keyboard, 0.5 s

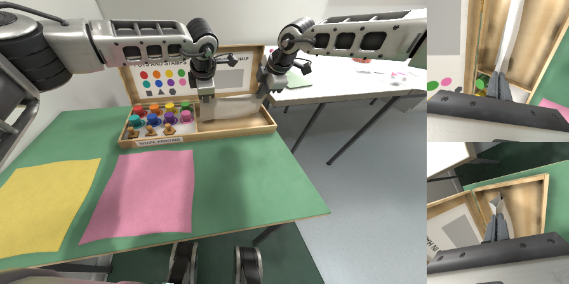R 172 265 491, -11 91 40, 13 41 -90, 2. L -27 266 462, 0 91 41, 13 41 -90, 2. Base. Head 4 47. Camera 386, 0 73 68, 100 0 0

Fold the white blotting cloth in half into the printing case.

R> a4 r30 w29 i3 L> a4 r30 w29 i3 j1 x2
